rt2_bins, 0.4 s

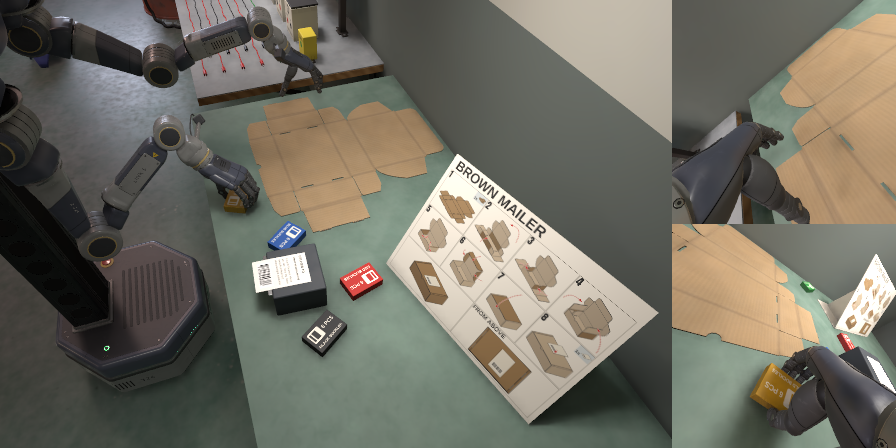R 461 -182 24, 0 0 -100, 91 -40 0, 51, tips 16 16 124, 21 81 125, 4 82 125, -13 80 122, -27 80 109. L 726 152 71, -9 0 -100, -100 -1 9, 96, tips 15 12 123, 21 -106 124, 4 -106 125, -13 -107 122, -28 -104 102. Base. Camera 459 -998 838, 20 61 -77, 95 -32 0

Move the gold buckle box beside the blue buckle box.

0 118 76 145 127 128 150 161 127 130 128 128 127 128 128 126 128 128 128 128 128 126 128 128 128 128 128 128 128 0 128 128 128 128 128 128 128 128 128 128 128 128 128 128 128 128 128 128
